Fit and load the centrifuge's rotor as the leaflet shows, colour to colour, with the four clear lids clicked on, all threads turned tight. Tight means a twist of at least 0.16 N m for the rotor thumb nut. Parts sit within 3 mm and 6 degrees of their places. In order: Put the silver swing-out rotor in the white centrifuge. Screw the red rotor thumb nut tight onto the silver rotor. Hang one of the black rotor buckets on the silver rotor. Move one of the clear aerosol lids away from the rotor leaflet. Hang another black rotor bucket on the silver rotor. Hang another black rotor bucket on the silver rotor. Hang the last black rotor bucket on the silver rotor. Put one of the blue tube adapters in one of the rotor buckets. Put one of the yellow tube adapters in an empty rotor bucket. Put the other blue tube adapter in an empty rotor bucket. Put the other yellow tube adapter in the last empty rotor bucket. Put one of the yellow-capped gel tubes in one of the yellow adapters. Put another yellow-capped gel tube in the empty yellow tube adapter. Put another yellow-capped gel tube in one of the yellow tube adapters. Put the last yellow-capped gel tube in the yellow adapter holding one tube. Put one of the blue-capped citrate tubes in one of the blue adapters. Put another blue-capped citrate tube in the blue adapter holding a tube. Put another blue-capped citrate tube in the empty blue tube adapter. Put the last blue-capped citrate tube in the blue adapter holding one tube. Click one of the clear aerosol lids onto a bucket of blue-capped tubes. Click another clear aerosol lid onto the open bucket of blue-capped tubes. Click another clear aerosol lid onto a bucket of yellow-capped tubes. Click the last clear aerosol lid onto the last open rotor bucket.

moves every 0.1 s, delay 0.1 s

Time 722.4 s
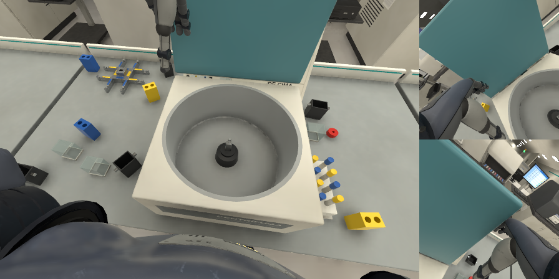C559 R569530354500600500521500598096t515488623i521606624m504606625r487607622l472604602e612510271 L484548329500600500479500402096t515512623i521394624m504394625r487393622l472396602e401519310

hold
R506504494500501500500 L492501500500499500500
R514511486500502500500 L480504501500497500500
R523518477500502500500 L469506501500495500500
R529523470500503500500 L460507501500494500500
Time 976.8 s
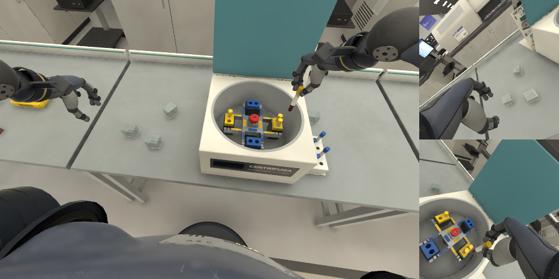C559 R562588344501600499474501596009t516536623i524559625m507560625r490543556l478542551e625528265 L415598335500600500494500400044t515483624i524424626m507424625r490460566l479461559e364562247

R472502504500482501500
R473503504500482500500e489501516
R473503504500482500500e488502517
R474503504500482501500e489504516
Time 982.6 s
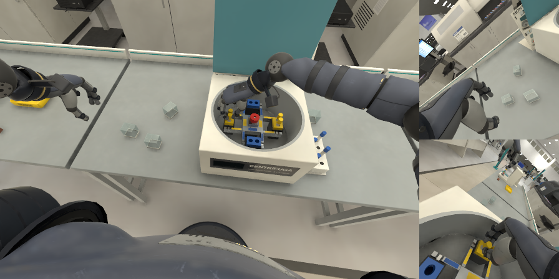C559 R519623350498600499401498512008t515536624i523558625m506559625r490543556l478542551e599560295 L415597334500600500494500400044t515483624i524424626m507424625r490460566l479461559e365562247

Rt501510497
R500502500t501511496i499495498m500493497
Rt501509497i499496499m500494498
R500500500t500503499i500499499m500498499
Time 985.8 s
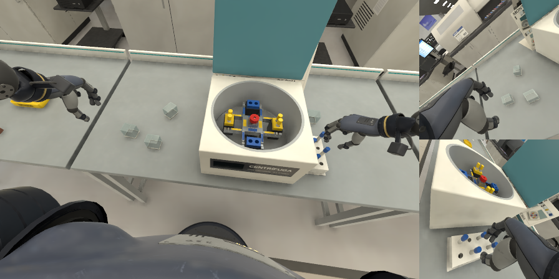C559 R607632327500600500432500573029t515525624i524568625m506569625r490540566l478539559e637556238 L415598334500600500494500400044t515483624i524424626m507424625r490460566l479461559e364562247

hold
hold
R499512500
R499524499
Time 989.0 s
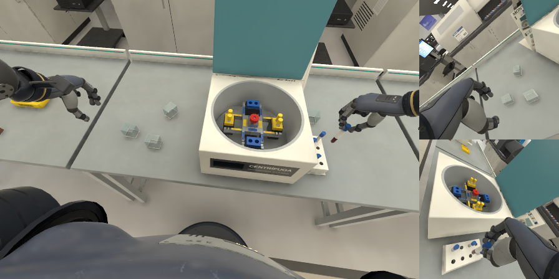C559 R604608329500600500432500573008t515535624i524557626m506558625r490541557l478542551e638551236 L415598335500600500494500400044t515483624i524424626m507424625r490460566l479461559e364562247

R471462521500501500500e495486523
R467470524500502500500
R464476527500503500500
R462484530500505500500
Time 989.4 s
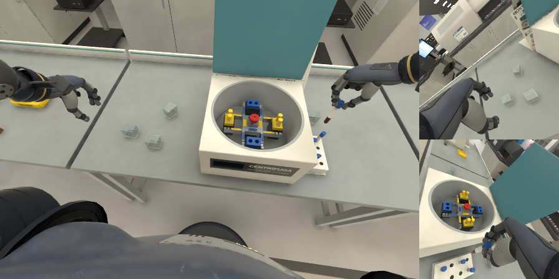C559 R591593339500600500433500574008t515535624i524557625m506558625r490542556l478542551e636545246 L415598334500600500494500400044t515483624i524424626m507424625r490460566l479461559e364562247

R461491532500506500500
R460497532500507500500e481490539
R460501532501508500500e479489537
R460506531501509500500t500511497i499494498m500494497r500501499e477493536
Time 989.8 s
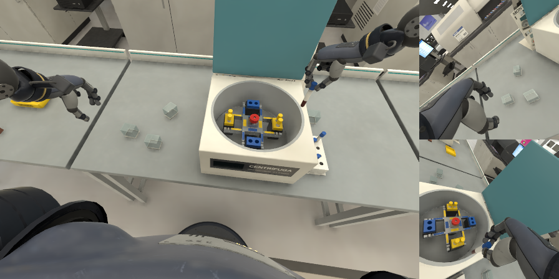C559 R574590352500600499441501580008t515535624i524557625m506558625r490542556l478542551e629541263 L415598334500600500494500400044t515483624i524424626m507424625r490460566l479461559e364562247

R459510529500509500500t500512497e474495536
R459514528500510500500t500513496i498493498m500493497e472496534
R461518526501510500500t501513496i498494498e471499532
R465520522501509500500
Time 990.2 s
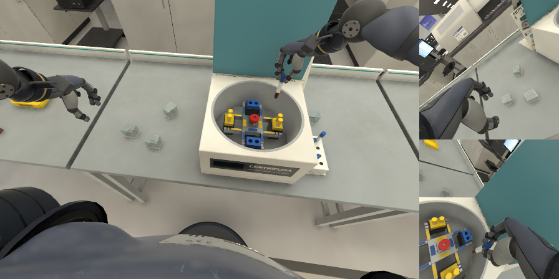C559 R554595367500600499454501589007t514535624i524556626m506558625r490543556l478542551e614538283 L415598334500600500494500400044t515483624i524424626m507424625r490460566l479461559e365562247

R472522517501508500500
R485521510501505500500
R496520503
R501513500
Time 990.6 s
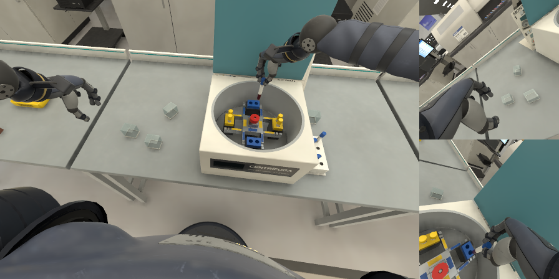C559 R546604372500600500461500592007t514535624i524556626m506558625r490543556l478542551e608541289 L415598334500600500494500400044t515483624i524424626m507424625r490460566l479461559e365562247

R501505499
hold
R500500500
R500500500
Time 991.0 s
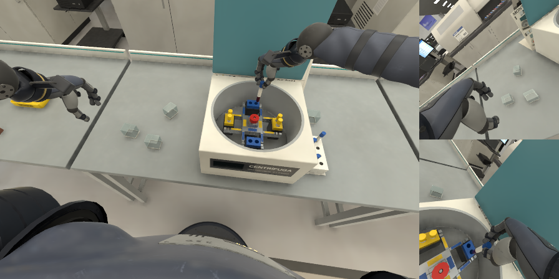C559 R546606372500600500461500592007t514535624i524556626m506558625r490543556l478542551e607543290 L415598334500600500494500400044t515483624i524424626m507424625r490460566l479461559e364562247

hold
hold
R501501499501500501500
R500503499501500502500
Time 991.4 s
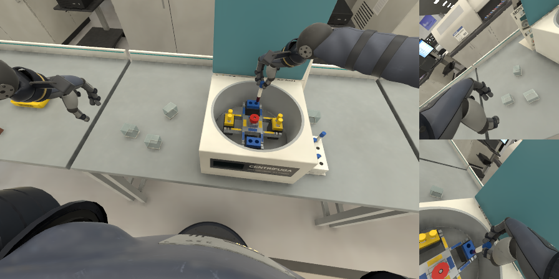C559 R546606372499600501461499592007t514535624i524556626m506558625r490543556l478542551e608543289 L415598334500600500494500400044t515483624i524424626m507424625r490460566l479461559e364562247

R500503499501500502500
R500503499502500502500
R500504499
R500506499
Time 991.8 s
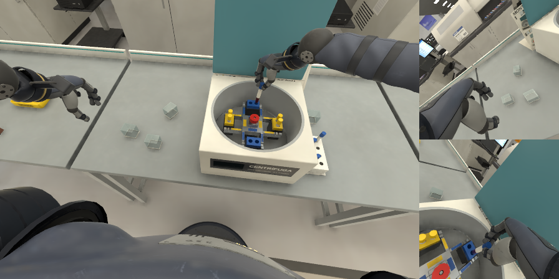C559 R546608371497600503461496592007t514535624i524556626m506558625r490543556l478542551e609544288 L415598334500600500494500400044t515483624i524424626m507424625r490460566l479461559e364562247

R500506500
R500506500
R500505500
R500505500e499500501
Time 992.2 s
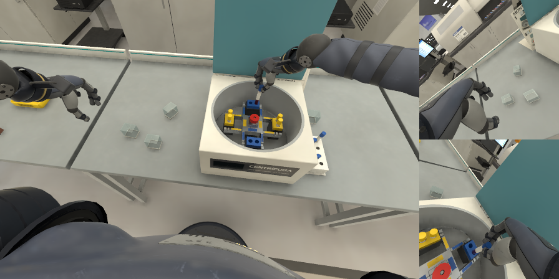C559 R546610371497600503461496592007t514535624i524556626m506558625r490543556l478542551e609545288 L415598334500600500494500400044t515483624i524424626m507424625r490460566l479461559e365562247

R500505500e499500501
R500505500e499501501
R500506499e499503501
R500506500e500503500
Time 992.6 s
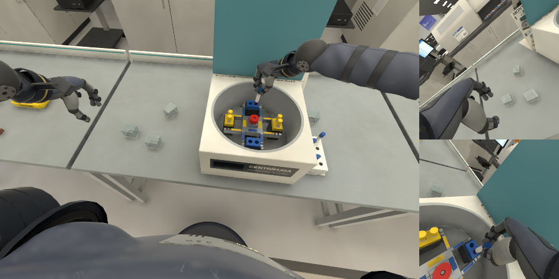C559 R546613371497600503461496592007t514535624i524556626m506558625r490543556l478542551e608546289 L415599334500600500494500400044t515483624i524424626m507424625r490460566l479461559e364562247

R500505500e500503500
R501505500e498501502
R501506499
R500504500
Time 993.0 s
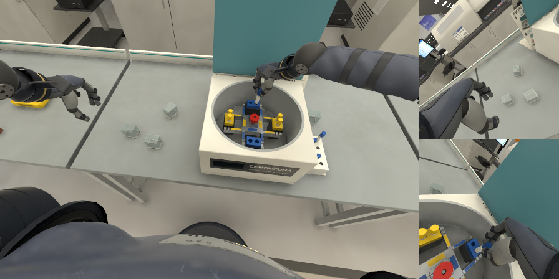C559 R546615371497600503461496592007t514535624i524556626m506558625r490543556l478542551e608547289 L415598334500600500494500400044t515483624i524424626m507424625r490460566l479461559e364562247

R500505500
R500505500
R500506500
R500506500
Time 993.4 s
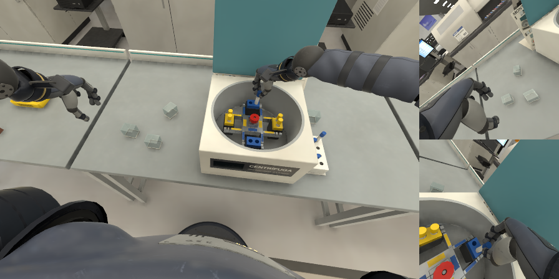C559 R546617371497600503461496592007t514535624i524556626m506558625r490543556l478542551e608548289 L415598334500600500494500400044t515483624i524424626m507424625r490460566l479461559e364562247

R500505500
R501505500
R501506499
R500506499
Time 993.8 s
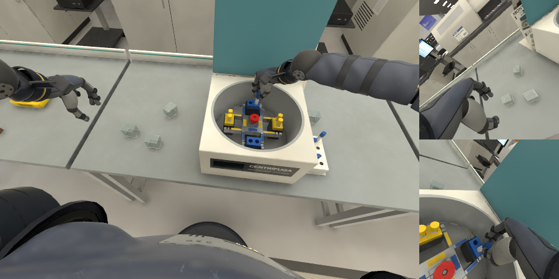C559 R546620371497600503461496592007t514535624i524556626m506558625r490543556l478542551e608550290 L415598334500600500494500400044t515483624i524424626m507424625r490460566l479461559e365562247

R500505500
R500505500
R500505500
R500505500
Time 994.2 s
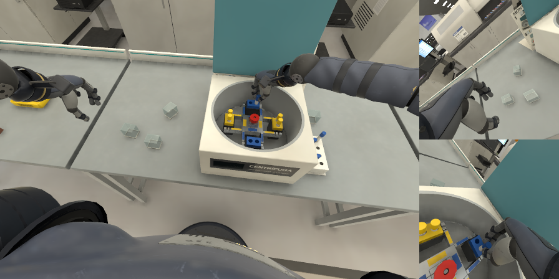C559 R546622371497600502461496592007t514535624i524556626m506558625r490543556l478542551e608551290 L415598334500600500494500400044t515483624i524424626m507424625r490460566l479461559e365562247

R500505500
R500505500
R500503500
hold
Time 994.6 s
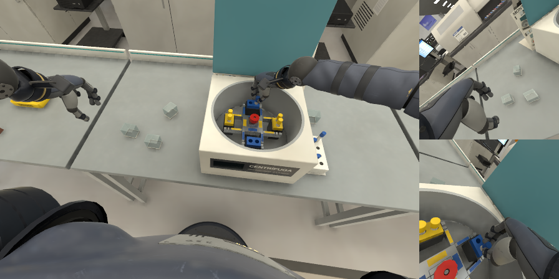C559 R546624372497600503461496592007t514535624i524556626m506558625r490543556l478542551e607552290 L415598335500600500494500400044t515483624i524424626m507424625r490460566l479461559e365562247

hold
R500501499t501506498i499497499m500496498
R500499499t500499500i500499500m500499500
R501497500t500499500i500502500m500502500
R501495500t500498500i500503500m500503500
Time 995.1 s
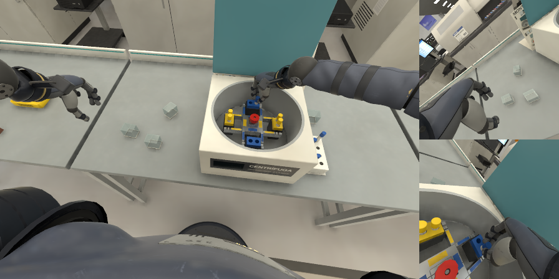C559 R546624371497600503461496592009t515533624i524557626m506558625r490543556l478542551e607552290 L415598334500600500494500400044t515483624i524424626m507424625r490460566l479461559e365562247

R500489500t500497500i500504500m500504500
R502482499t500492500i500510500m500508500r500499502l500499501
R511477495500499500500i500510500m500508500r500498506l501498505
R522475490499498500500i500507500r500499504l500499504e518483483
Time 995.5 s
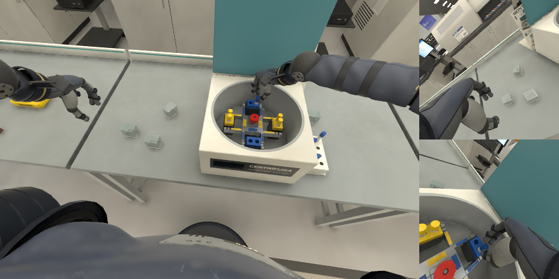C559 R546619371497600503461496592018t514529624i524562626m506563625r490542556l478541551e608550289 L415598334500600500494500400044t515483624i524424626m507424625r490460566l479461559e365562247

R533477485499498500500l501498504
R540479482499498499500t501500500r500499505l500499504
R543485481r500499505l501499504
R544491481r500499504e525496468
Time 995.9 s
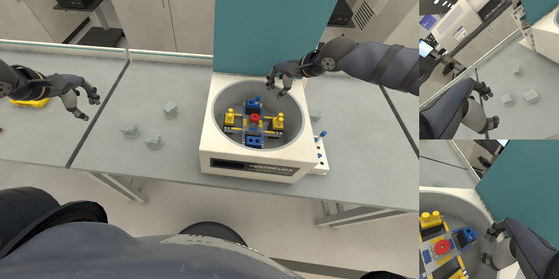C559 R560608365498600502458497591029t515525624i524569626m506569625r490541561l479539556e618543280 L415597334500600500494500400044t515483624i524424626m507424625r490460566l479461559e365562247

R545497480r500500502
R546500480499501500500
R546504480
R546507481499501499500
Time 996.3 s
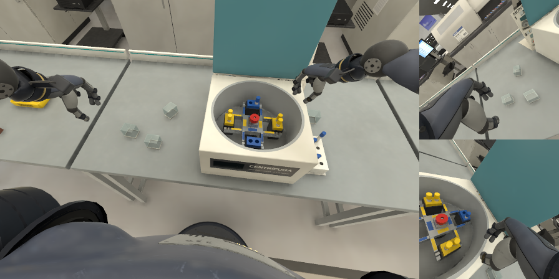C559 R579607357498600501459498591029t515525624i524569626m506569625r490540566l479539559e628544265 L415598335500600500494500400044t515483624i524424626m507424625r490460566l479461559e365562247

R544513482e512506474
R542517483500501499500e510505475
R540523484499502499500
R535529486
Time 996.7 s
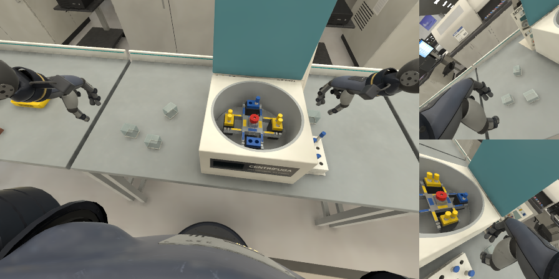C559 R599612349499600501460499592029t515525624i524569626m506569625r490540566l479539559e634548253 L415598335500600500494500400044t515483624i524424626m507424625r490460566l479461559e364562247

R524533491
R512535495
R504529499
R500521500
